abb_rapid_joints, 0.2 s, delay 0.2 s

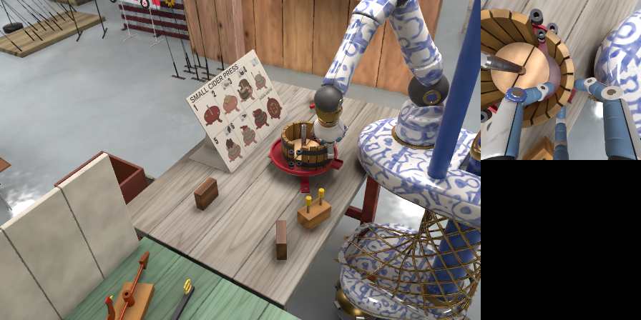R joints -32 21 38 126 -34 63 -94, 251 228 130, 17 -40 -90, -98 -16 -12, 41, tips 0 -21 147, 28 16 146, -28 16 147. Torso joints 520. Base. Camera -268 1154 914, 55 -55 -62, -75 -66 -8
MoveAbsJ [-32.2,20.9,38.2,125.7,-34.2,62.8,-94.2], vmax, fine, tool0;
g_MoveTo 41.3;
Set_thumb [0.0,-21.0,146.5];
Set_index [28.1,16.1,146.4];
Set_middle [-28.2,16.3,147.1];
Set_torso [520.1];
Set_base [0.0,0.0,0.0];

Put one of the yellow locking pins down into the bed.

MoveAbsJ [-31.3,22.1,37.3,123.6,-35.2,63.4,-95.8], vmax, fine, tool0;
g_MoveTo 40.8;
Set_thumb [0.0,-20.8,146.5];
Set_index [28.6,16.6,146.3];
Set_middle [-28.6,16.4,146.4];
